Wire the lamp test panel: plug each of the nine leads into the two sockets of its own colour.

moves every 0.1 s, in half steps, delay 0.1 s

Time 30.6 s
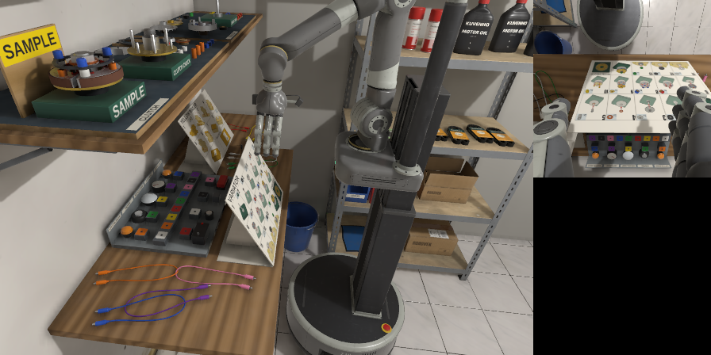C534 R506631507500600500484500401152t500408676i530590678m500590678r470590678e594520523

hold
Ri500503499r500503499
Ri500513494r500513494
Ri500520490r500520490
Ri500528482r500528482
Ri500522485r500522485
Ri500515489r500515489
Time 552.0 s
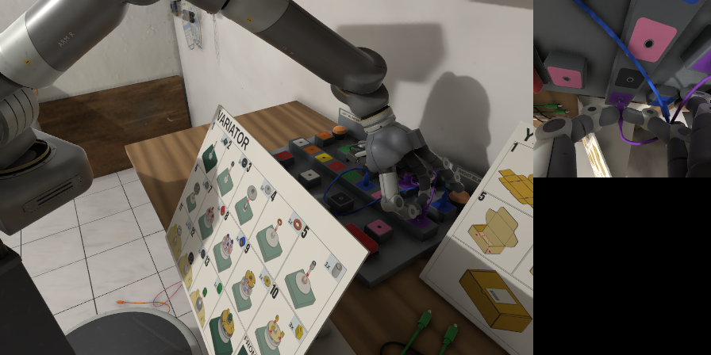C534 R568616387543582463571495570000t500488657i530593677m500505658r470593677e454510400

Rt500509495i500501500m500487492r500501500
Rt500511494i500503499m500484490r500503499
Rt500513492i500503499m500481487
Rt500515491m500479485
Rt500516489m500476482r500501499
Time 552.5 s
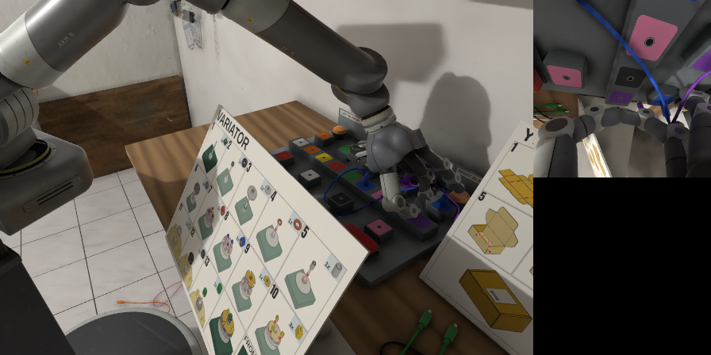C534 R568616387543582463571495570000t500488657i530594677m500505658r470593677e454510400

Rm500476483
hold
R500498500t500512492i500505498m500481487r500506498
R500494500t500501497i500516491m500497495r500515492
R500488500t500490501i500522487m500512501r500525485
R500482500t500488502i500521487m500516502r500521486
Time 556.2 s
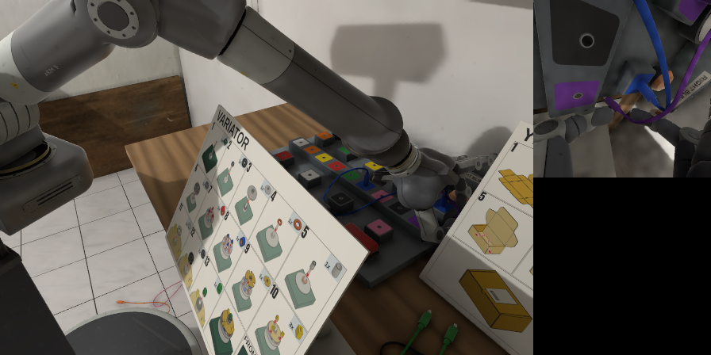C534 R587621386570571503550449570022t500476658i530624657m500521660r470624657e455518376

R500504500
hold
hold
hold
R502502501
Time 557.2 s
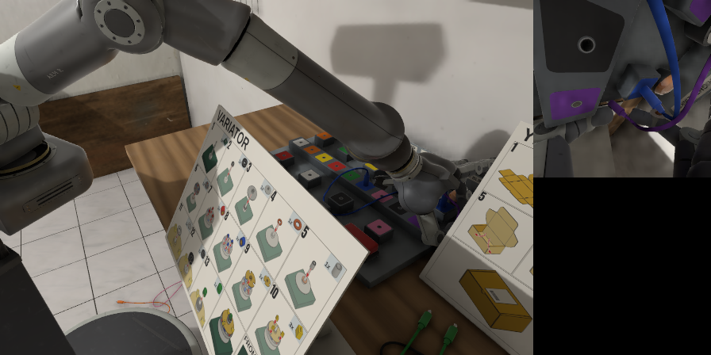C534 R587623386570571503550449570022t500476658i530624657m500521660r470624657e456520377

hold
hold
Rt500504500m500496500
Rt500505500m500495500
Rm500495500
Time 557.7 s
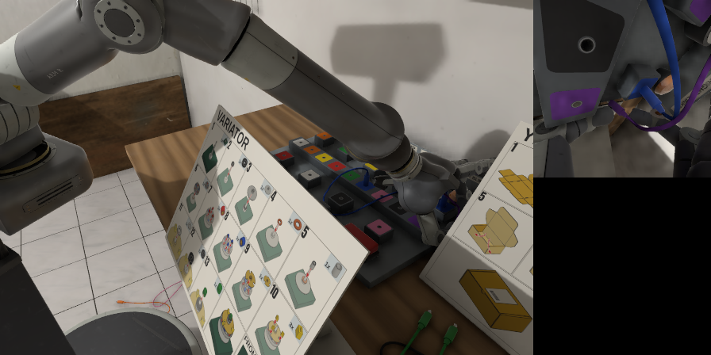C534 R587623386570571503550449570020t500477658i530624657m500521660r470624657e456520377

Rt500504500m500495500
R500500500t500504500m500495500
Rt500498500m500495500
Rt500501498m500497498
Rt500503497i500495505m500494496r500497503
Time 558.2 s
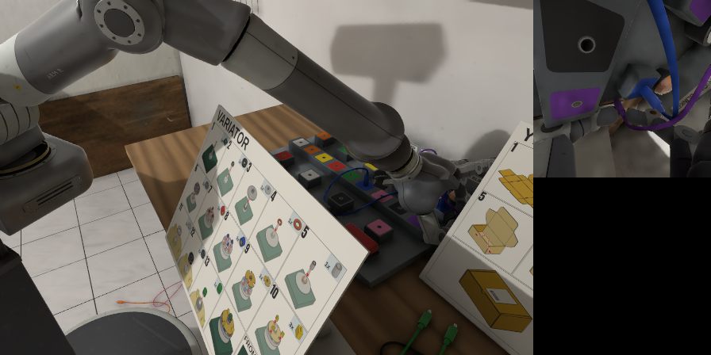C534 R588623386570571503550449570008t500482659i530624657m500514661r470624657e456520377

Rt500507496i500493506m500491494r500493506
Ri500493506m500491495r500491508
Rt500507497i500492506m500491495r500492507
Ri500492506r500492506
Ri500492506r500492505
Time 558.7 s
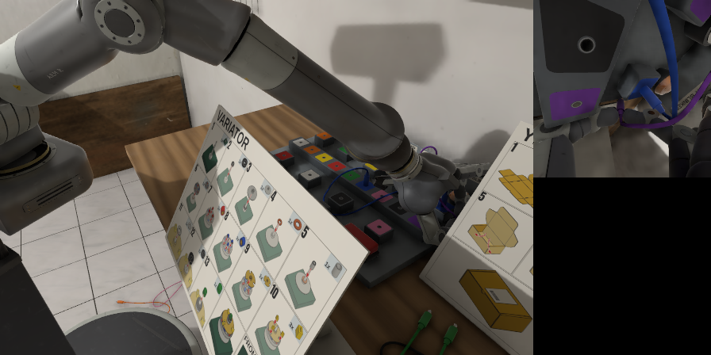C534 R588623386570571503550449570005t500483657i530617663m500511658r470617664e456520377

Rt500507497i500492505m500490495r500494504
Ri500492505r500493504
Ri500493504r500492505
Ri500492504
Rt500508496m500487493r500495503
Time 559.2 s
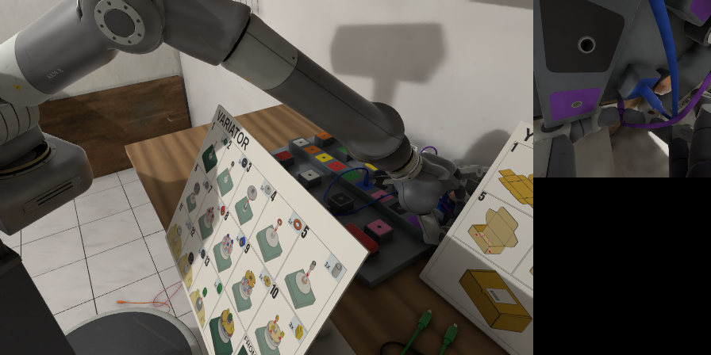C534 R588623386570571503550449570005t500484658i530605671m500512659r470605671e456520377

R500494500t500510494i500495503m500483490
R500486500t500511494i500494502
R495480497t500512493i500495502m500482489r500499500
R493474496i500497501
R489470499i500499501r500498500
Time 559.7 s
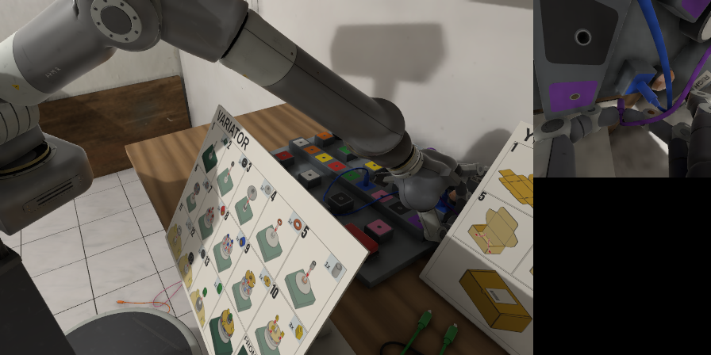C534 R587620385570571502550449570004t500484658i530595676m500511659r470600674e455518376

R484466501r500497501
R482464501m500481489r500496502
R482466503
R490480503
R497494503
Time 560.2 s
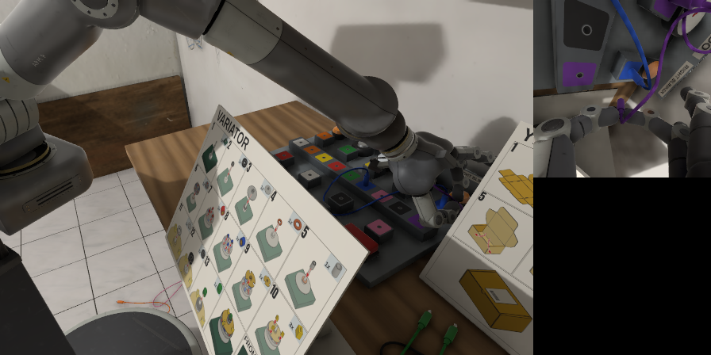C534 R583611385570571502549449570004t500484658i530595677m500511660r470596676e450511375

hold
hold
hold
hold
R496494499499502509500
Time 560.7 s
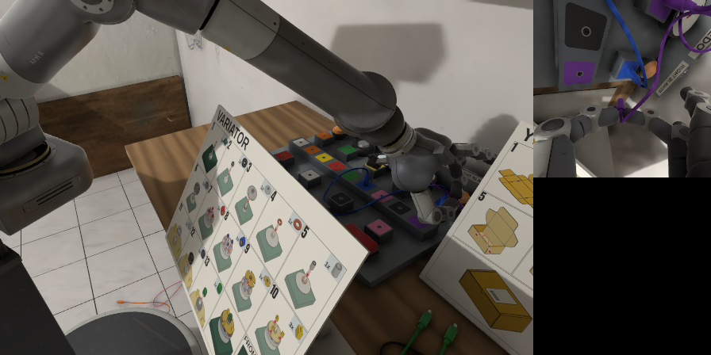C534 R583610386570571503550449570004t500484658i530595677m500511660r470596676e450510375

R489488499497502518500e497510476
R485484500497504524500e500512479
R485482498496506528500
R482482501497506532500
R476488503496504535500
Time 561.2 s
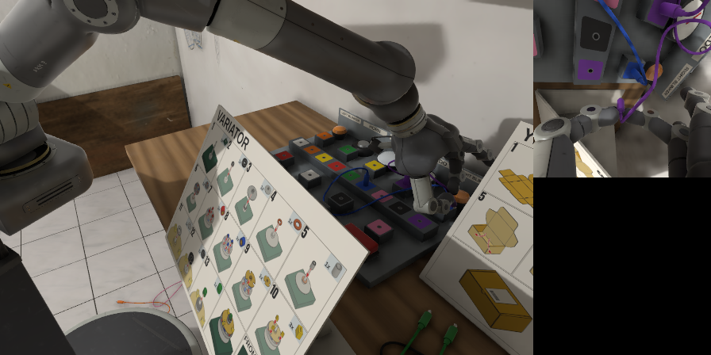C534 R578607385552586497563464569004t500484658i530595677m500511660r470596676e451513373

R473494502496506535500
R476500503496506535500
R478508503496506535500
R482512501495506531500
R485512500496504526500
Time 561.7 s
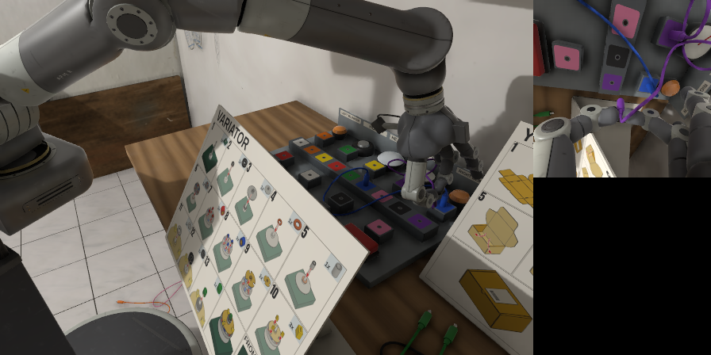C534 R571608385522597492574489567004t500484658i530595677m500511660r470596676e459522382

R488512502496504522500
R492516500498502513500
R498520501
R500518500
R500514500
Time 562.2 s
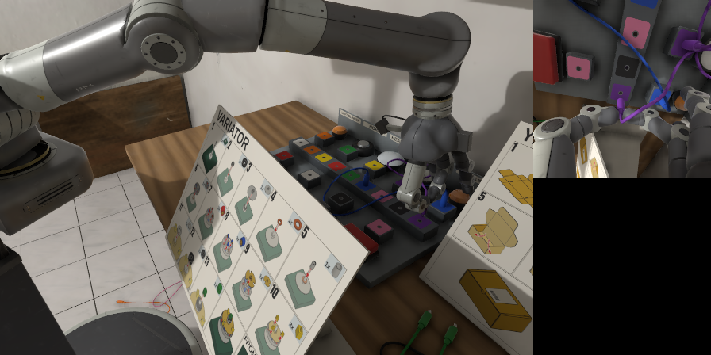C534 R569612386512599490575497566004t500484658i530595677m500511660r470596676e463530386

hold
hold
hold
hold
R500500500502500501500
R498500501506500505500
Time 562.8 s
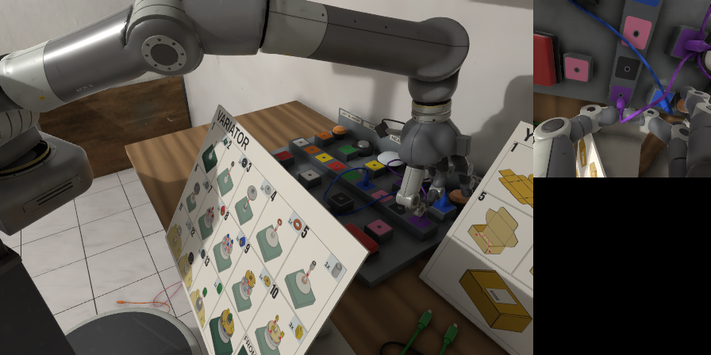C534 R569613386512599490575497566004t500484658i530595677m500511660r470596676e463531386

R499502502507500508500
R501502502504500507500
R501500502503500503500
hold
hold
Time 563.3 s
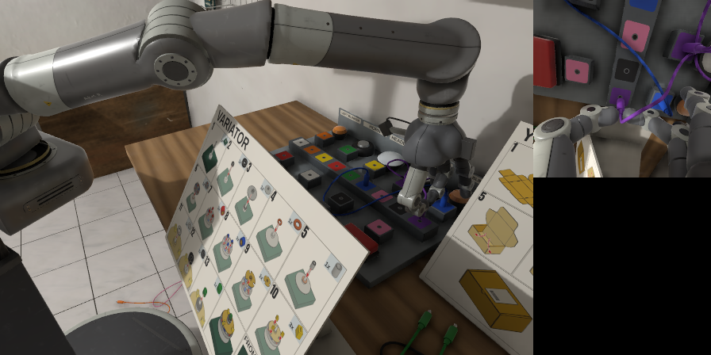C534 R569613386507600495575498566004t500484658i530595677m500511660r470596676e466537388

hold
hold
hold
R498500499
hold
hold
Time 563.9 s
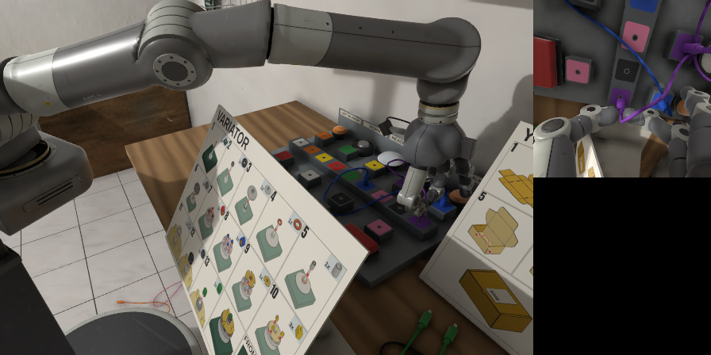C534 R569613386507600495575498566004t500484658i530595677m500511660r470596676e465537388

R500500500
R500502500
R500504500
R500504500
R500504500
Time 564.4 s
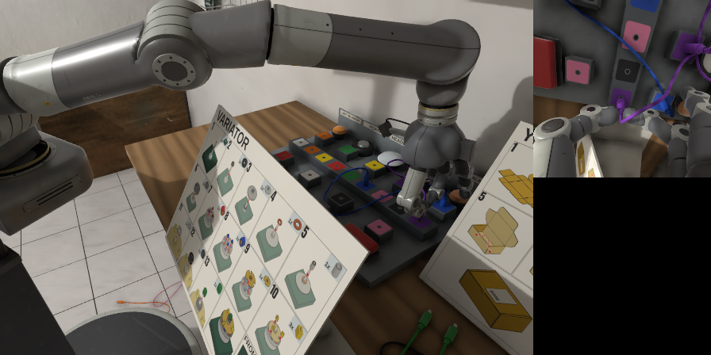C534 R569614386507600495575498566004t500484658i530595677m500511660r470596676e466537387

hold
hold
hold
R500502500t500519488i500502499m500472480r500501499
R500506500t500525483m500465471
R500508500t500525482i500501499m500464470
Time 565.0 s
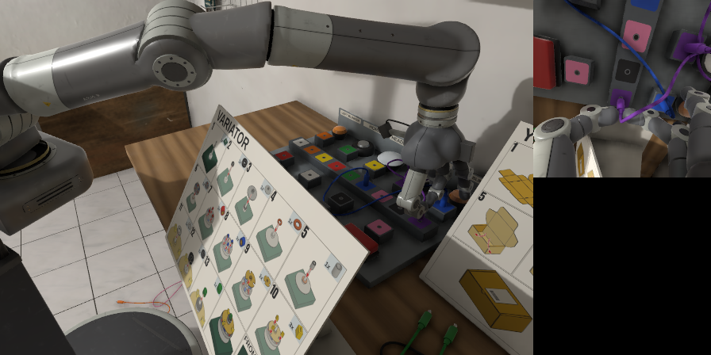C534 R569615386507600495575498566004t500484658i530595676m500511660r470596676e466537387

R498510501t500525482r500499500
R500512500i500499500
R500512500t500525482
R501516502
R500518500
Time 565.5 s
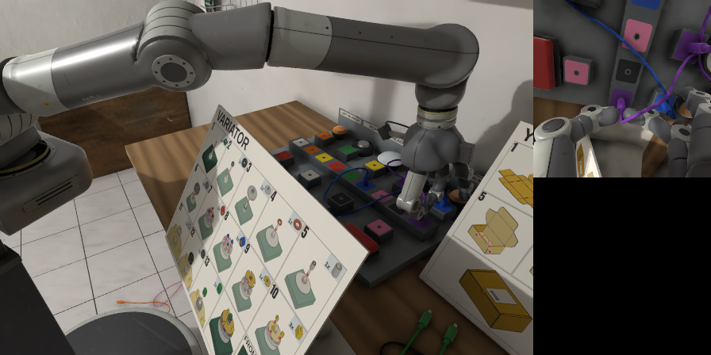C534 R569615386507600495575498566004t500484658i530595676m500512660r470595676e466537387

R498518501
R499522502
R501524502
R500526500
hold
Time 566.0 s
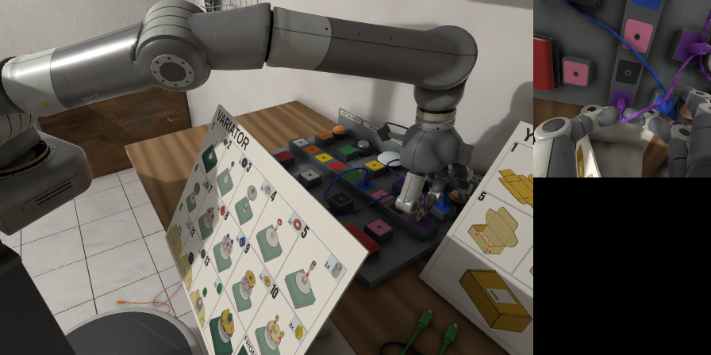C534 R569616386508600495575497566004t500484658i530595676m500512660r470595676e466538387

R500522500
hold
hold
R500508500t500523484i500503499m500466473r500503499
R500498500t500513491i500513493m500480486r500513494
R500496500t500500498i500521488m500499497r500522487
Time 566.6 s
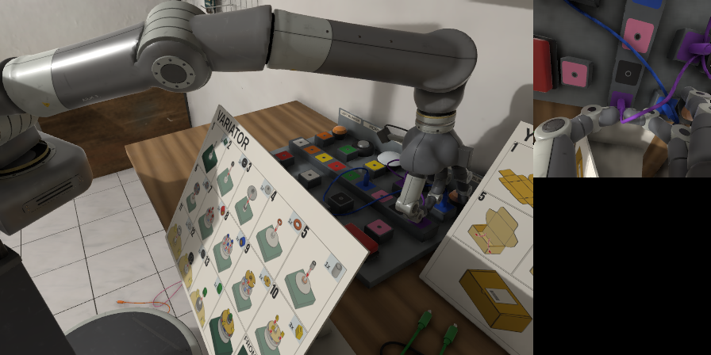C534 R569617386507600495575498566004t500484658i530596675m500512660r470596675e466538387

R502494499t500495500i500517490m500507500r500521486
R505492496i500516489m500508500r500516489
R508490493t500495500i500512490m500508501r500511492
R508482493t500498500m500503500r500507495
R505468496
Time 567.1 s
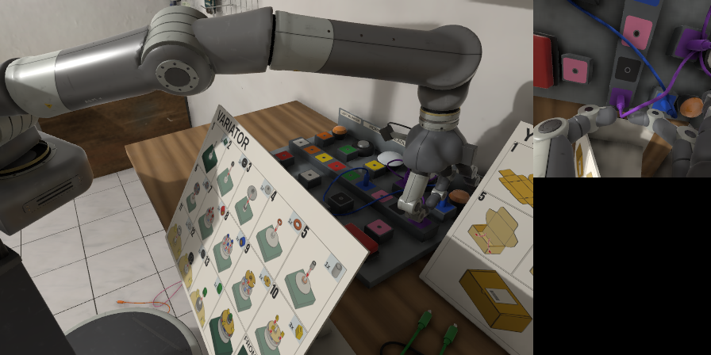C534 R570615385507600495575498566015t500480658i530621660m500519660r470623659e467541389

R501454498m500499500
R498444501
R495438504r500502498
R494440506
R495462506
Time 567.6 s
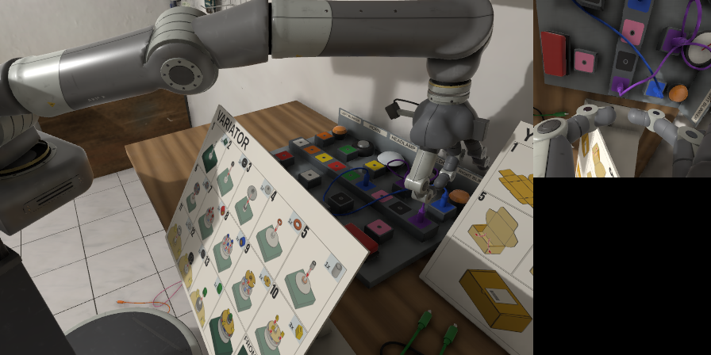C534 R570602384507600495575498566015t500479658i530624657m500518660r470623659e467539391

hold
hold
hold
R488490516t500496500m500504500
R479482534502498499500t500493500m500507500
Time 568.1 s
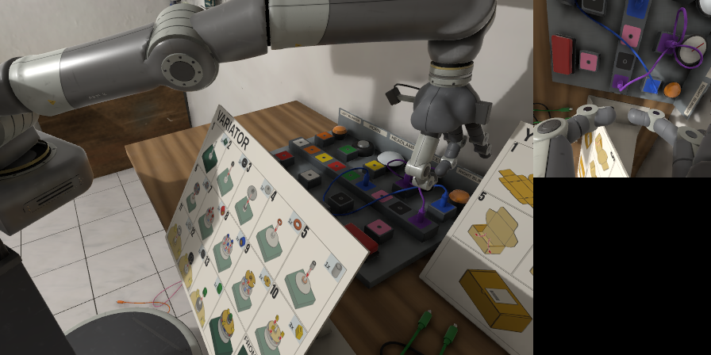C534 R570598386507600495575498566015t500479658i530624657m500518660r470623659e466535392

R465478550505496503500m500507500
R453486571507498510500e476448497
R445492586510500514500
R437494595515500516500
R432494598519498515500
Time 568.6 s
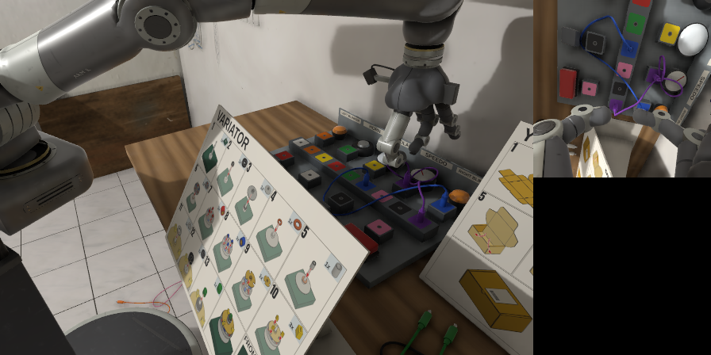C534 R557594404500600501574499567029t500473658i530624657m500525660r470623659e459519391

R434498600522496510500
R434500600525496507500
R432500598527498506500e471462473
R432500598527502506500e472468471
R434500598526506504500e473470475
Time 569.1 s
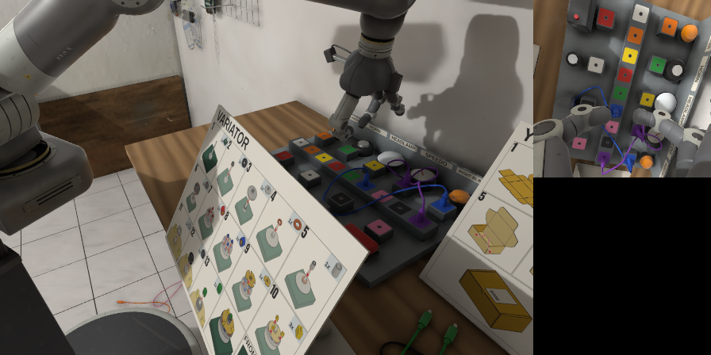C534 R538593432492597522573491568029t500473658i530624657m500525660r470623659e451507386

R429500597526508504500
R424502592525510507500
R420504587521514508500
R416506582519518509500
R408506576516520510500
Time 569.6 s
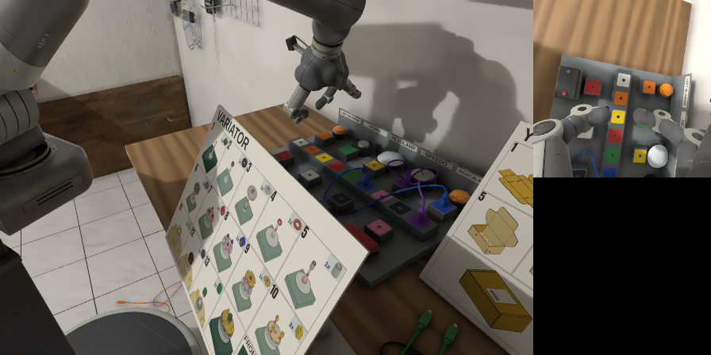C534 R517594458490590543580482557029t500473658i530624657m500525660r470623659e442498382

R403506572512522511500e461464495
R402508570508524512500e459464504
R401510566504526511500e457460517
R399508567501526510500
R398506569499526511500
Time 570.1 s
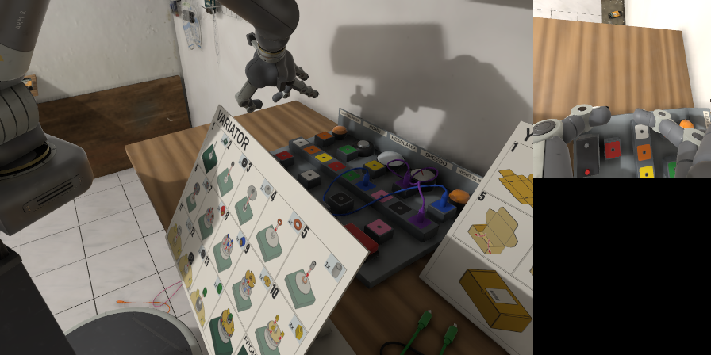C534 R492596476492586551591486538029t500473658i530624657m500525660r470623659e432489384

R400508568497526509500
R400508570492526509500
R402508570492524509500
R404506569492522507500
R412506562491518505500e457480557
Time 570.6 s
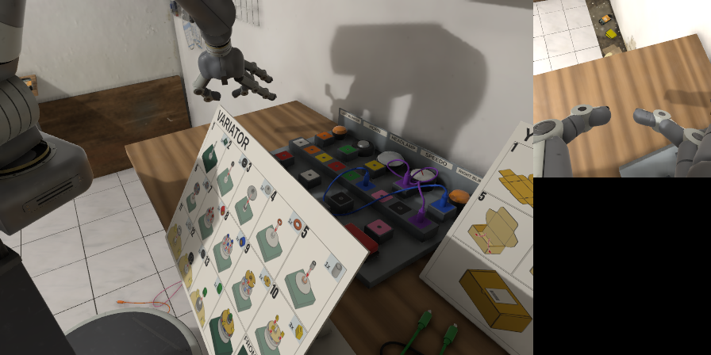C534 R464598495497588548599496514029t500473658i530624657m500525660r470623659e418478400

R421504558490516503500e463486549
R426506552490514503500
R428504551492512500500
R431506548494512500500
R431506546494510500500
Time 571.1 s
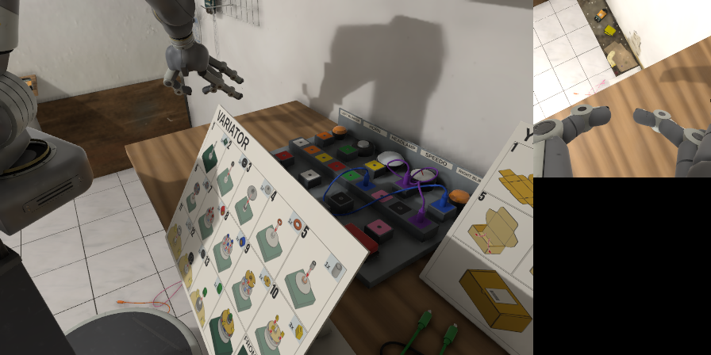C534 R441600510501592540600499499029t500473658i530624657m500525660r470623659e406473415

R430508545493508498500
R429508543493508498500
R426508544495508497500
R423510542497508497500
R420514539497508497500
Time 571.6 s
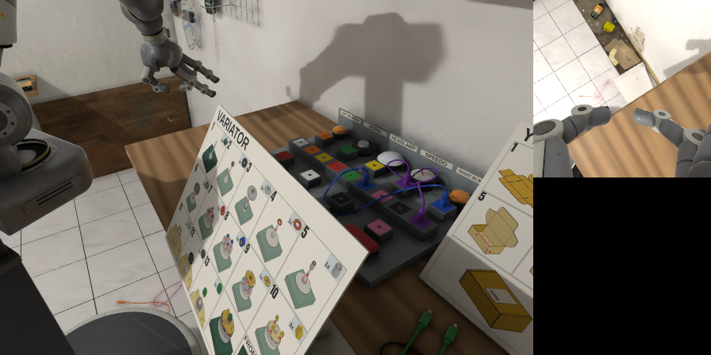C534 R421602522506594534599497490029t500473658i530624657m500525660r470623659e397473427

R417516538497506497500
R413516537498504494500
R411518536500506494500e464508540
R406518535503506495500
R406520535505504494500
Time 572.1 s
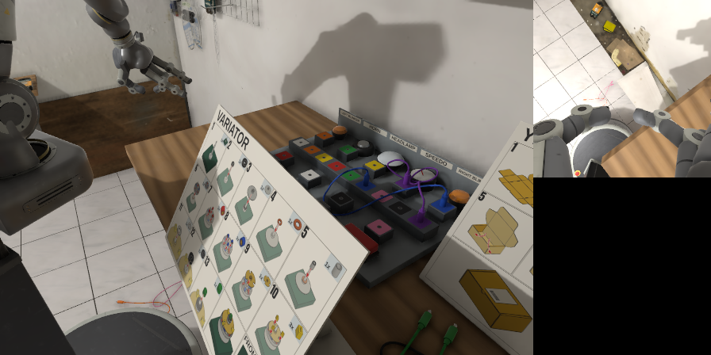C534 R395607534513594532598492483029t500473658i530624657m500525660r470623659e385475440

R404522534507504496500
R406522533511504496500
R406524533512506498500
R399526533513508500500
R403524530509508501500
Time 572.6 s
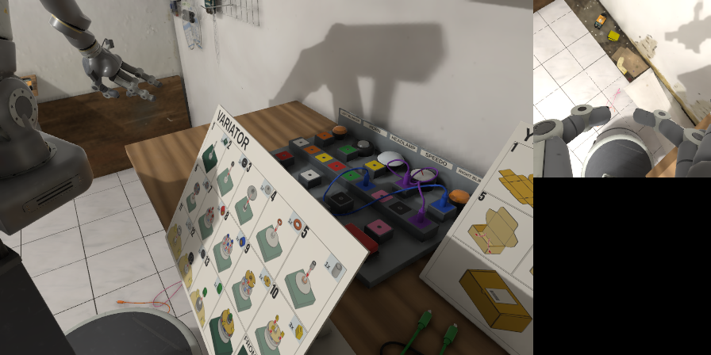C534 R372613542517591537597491478029t500473658i530624657m500525660r470623659e372479449

R416518526501506502500
R445512517498504501500
R477506507498502501500e496510514
hold
R502498499
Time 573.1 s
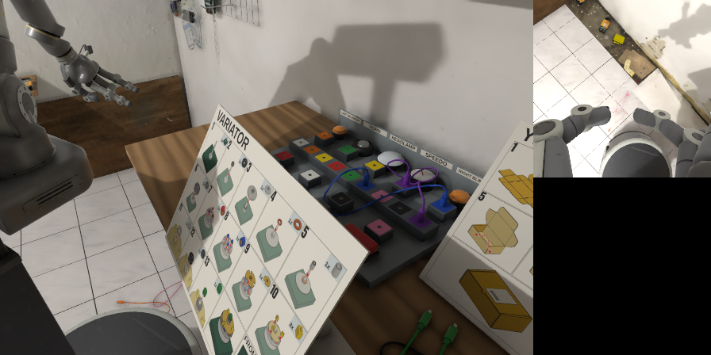C534 R353618548519590538596491473029t500473658i530624657m500525660r470623659e361484456

hold
hold
hold
hold
R501498502
hold
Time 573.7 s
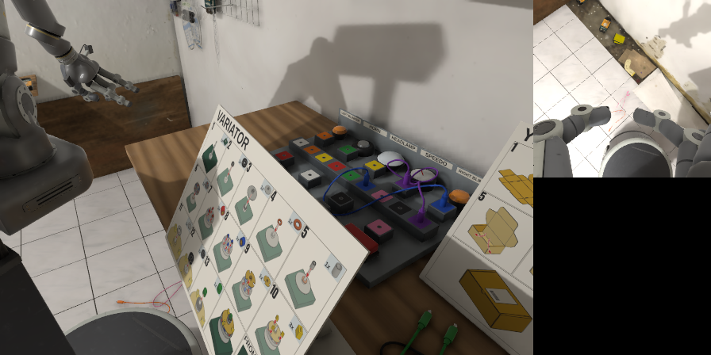C534 R353617548518591538596492473029t500473658i530624657m500525660r470623659e362484456

hold
hold
R500502500
R502506499e500506500
R502512499e500514500
R499520498e500520500
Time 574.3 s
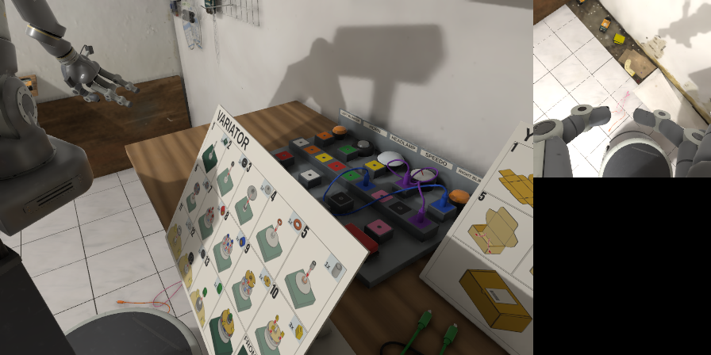C534 R353619548518591538596492473029t500473658i530624657m500525660r470623659e362485456

R500526500e500528500
R500532500e500534500
R500538500e498538501
R500544500e497542503
R500550500e495544506
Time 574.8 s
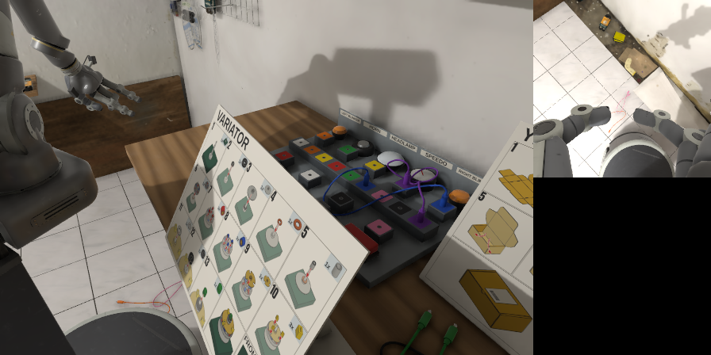C534 R353628548518591538596492473029t500473658i530624657m500525660r470623659e362493456

R500544500e499542502
R500540500e500540500
R502538499e500540500
R500540500e500540500
R500540500e500540500
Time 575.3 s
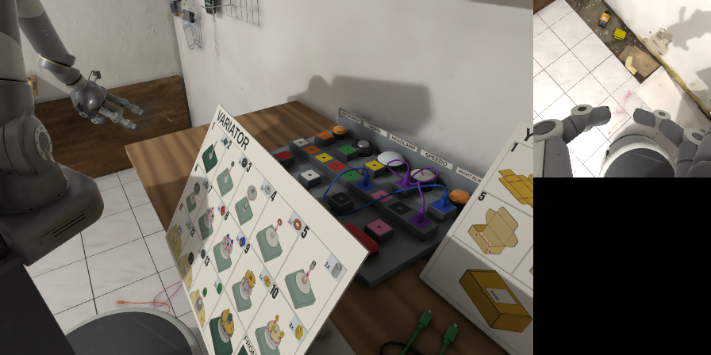C534 R353641548518591538596492473029t500473658i530624657m500525660r470623659e361507457

R499540498e500540500
R499538498e502538499
R500536500e502538499
R502538501e500540500
R500538500e500540500
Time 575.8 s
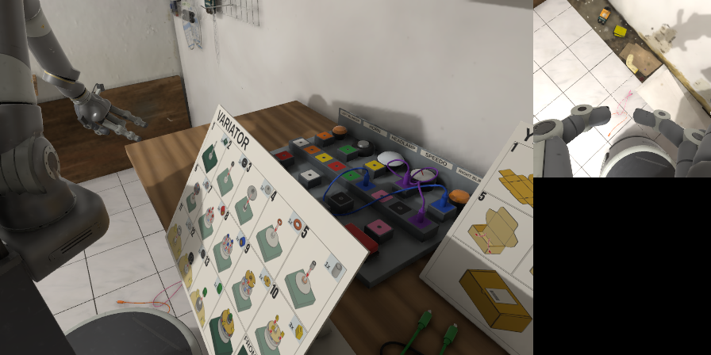C534 R353651548518591538596492473029t500473658i530624657m500525660r470623659e361515457

R500538500e500540500
R500540500e498540501
R500540500e500540500
R500538500e502540499
R502540499e500540500
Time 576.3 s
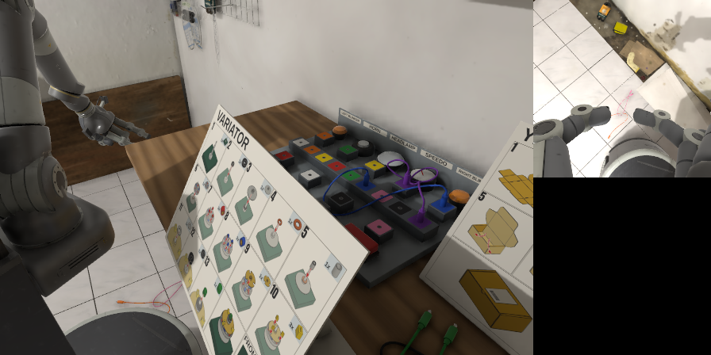C534 R353662548518591538596492473029t500473658i530624657m500525660r470623659e361527457

R500540500e498540501
R499540498e500540500
R500538500e502540499
R500540500e500540500
R500538500e500540500
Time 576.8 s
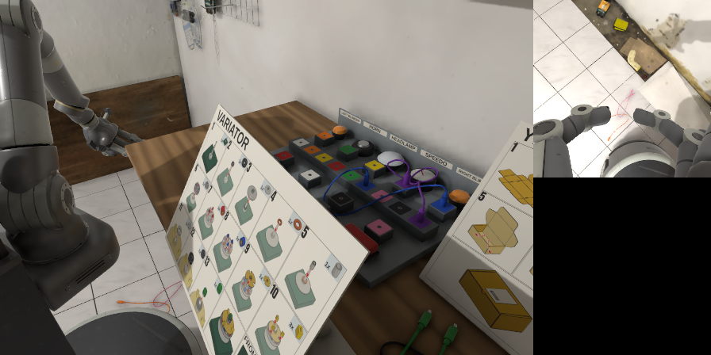C534 R353673548518591538596492473029t500473658i530624657m500525660r470623659e361538457

R500540500e500540500
R500538500e500540500
R500538500e500540500
R500538500e500540500
R502540499e500540500
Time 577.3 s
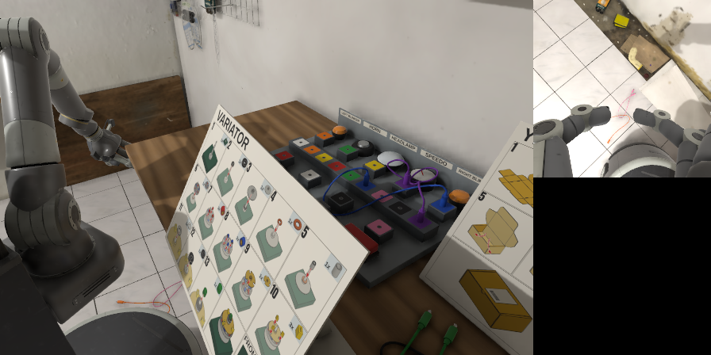C534 R353686548518591538596492473029t500473658i530624657m500525660r470623659e361551457

R502540499e500540500
R499540498e500540500
R500540500e500540500
R500540500e500540500
R500538500e500540500
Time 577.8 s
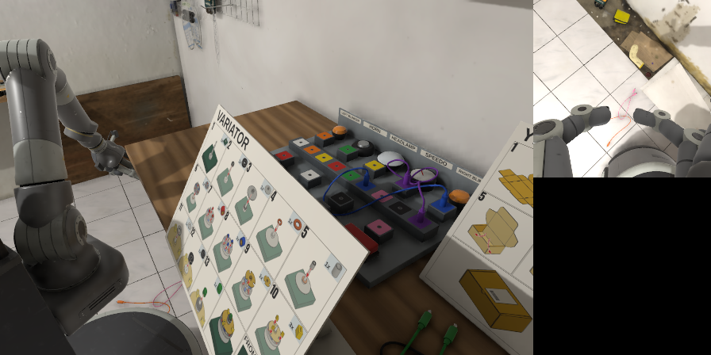C534 R353697548518591538596492473029t500473658i530624657m500525660r470623659e361562457

R500538500e500540500
R500536500e500540500
R500532500e503536497
R500526500e505532494
R500520500e503524495
